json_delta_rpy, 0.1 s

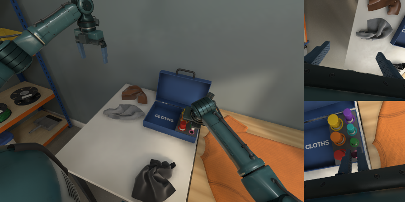R 575 -282 116, 53 -1 -85, -1 -100 0, 13. L 595 229 309, 0 0 -100, 0 -100 0, 110. Base. Camera 78 -235 605, 73 24 -64, 35 -93 5

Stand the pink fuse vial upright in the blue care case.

{"right": {"position": {"x": 0.1, "y": 0.3, "z": -3.0}, "grip": 0.09}}
